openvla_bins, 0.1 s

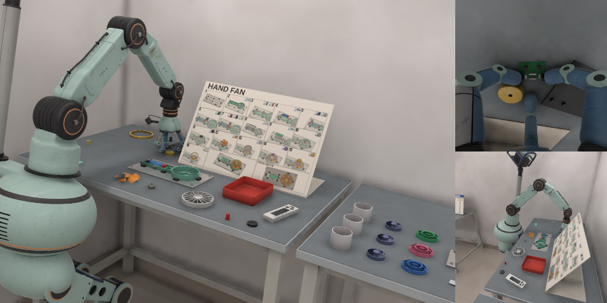R -242 -2 2042, -9 95 31, 66 -17 73, 36, tips 0 -23 133, 24 14 133, -23 13 132. Base. Camera 646, 9 -95 -30

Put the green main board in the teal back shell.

128 128 128 128 128 128 62 128 126 128 130 128 128 128 128 128 128 128 128
